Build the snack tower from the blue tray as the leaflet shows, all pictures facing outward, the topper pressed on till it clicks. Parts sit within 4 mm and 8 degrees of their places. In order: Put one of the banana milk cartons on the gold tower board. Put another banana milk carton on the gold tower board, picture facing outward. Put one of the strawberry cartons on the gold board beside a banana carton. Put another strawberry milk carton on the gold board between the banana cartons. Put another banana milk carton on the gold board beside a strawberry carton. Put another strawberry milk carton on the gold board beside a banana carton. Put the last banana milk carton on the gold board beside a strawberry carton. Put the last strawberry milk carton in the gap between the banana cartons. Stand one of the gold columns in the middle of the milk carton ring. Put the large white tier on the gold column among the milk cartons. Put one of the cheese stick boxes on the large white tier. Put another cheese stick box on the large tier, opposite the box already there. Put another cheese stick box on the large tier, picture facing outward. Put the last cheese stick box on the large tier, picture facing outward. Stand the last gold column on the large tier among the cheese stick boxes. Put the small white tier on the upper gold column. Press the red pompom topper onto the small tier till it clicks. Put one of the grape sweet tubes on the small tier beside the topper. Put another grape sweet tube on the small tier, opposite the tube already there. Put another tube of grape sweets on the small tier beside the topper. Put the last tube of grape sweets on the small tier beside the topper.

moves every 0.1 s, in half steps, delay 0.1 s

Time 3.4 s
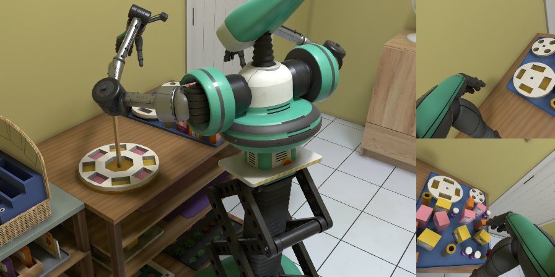C531 R532675682499600501447499585096t515488623i521606624m504606625r487607622l472604602e621664674 L435665668500600501553500415096t515512623i521394624m504394625r487393622l472396602e429662576

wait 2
Ri501500500r500489501l500498501
Ri502500500m501500500r500458494l502476507
Rm502500500r502436467l506446496
Rm502500500r503449447l507439468
Ri501500500r502476456l504462454
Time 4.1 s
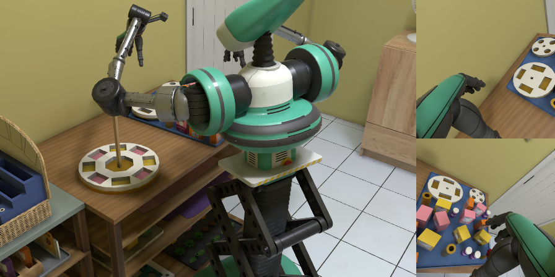C531 R532675682499600501447499585096t515488623i523605624m505606625r488563614l474578609e621664674 L435665668500600501553500415096t515512623i521394624m504394625r487393622l472396602e429662576

Rl502488463
Rl500500483
Rr500501495l501500494
Rr500500498 B499501505
